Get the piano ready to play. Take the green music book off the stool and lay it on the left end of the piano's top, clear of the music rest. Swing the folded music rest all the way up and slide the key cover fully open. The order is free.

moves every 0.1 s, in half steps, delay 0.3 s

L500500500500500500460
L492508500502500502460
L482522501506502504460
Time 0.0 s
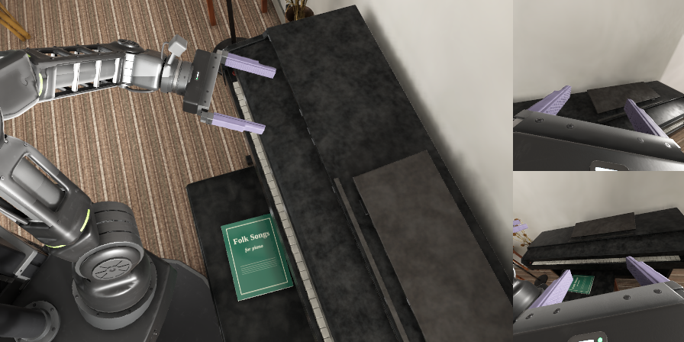C567 R467668206568551553557509419110e341610183 L504667358595525485481511402110e411598308

L464540502510502507500
L448556505513502511460
L438570506517504513460e495504514
L432578506519506515460e487510521
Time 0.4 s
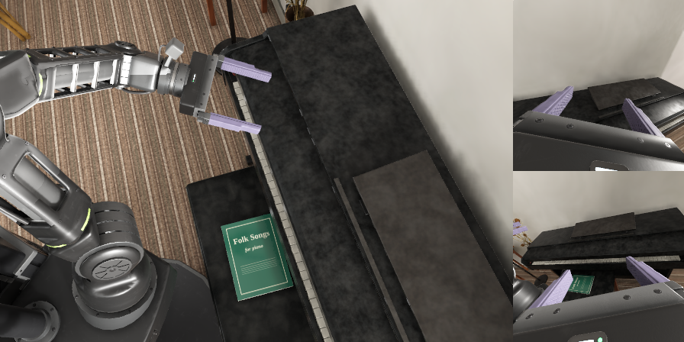C567 R467669206568551553557509418110e341610183 L501670359595528485481514403097e412598308

L432586506519506517460
L437592508519506519460
R502500498 L449600511519506523460
L463606512517508525460
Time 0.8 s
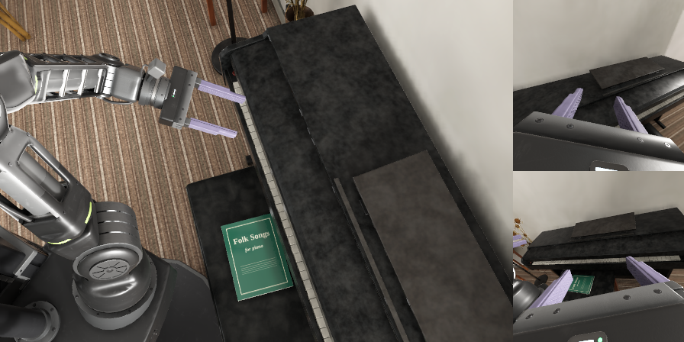C567 R466668206568551553557509419110e341610183 L486686360591538487476524406061e411599311

L481608513512508529462
L495610514510508531500
L507610512508508533500
L517610513506508532500
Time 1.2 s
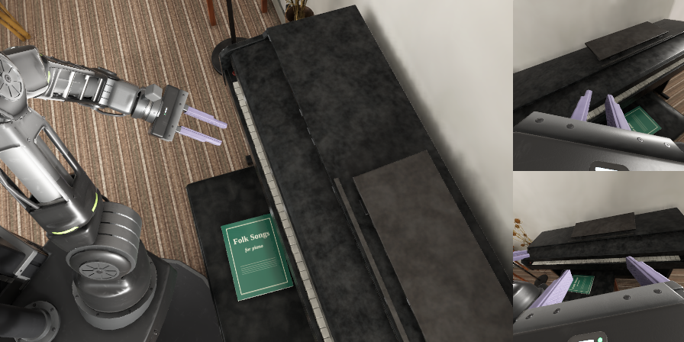C567 R467668206568551553557509419110e341610183 L476708362583554488467531411025e413602321

L523604513506508532500
L523596511504508528500
L527582512503506522500
L531568510503502514500
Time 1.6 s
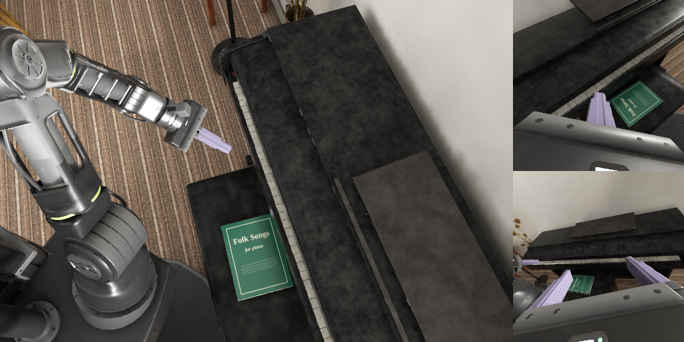C567 R467668206568551553557509419110e341610183 L478733365568572485454526415000e413610335

L530550508
L524536507502500502500
L516522503
hold
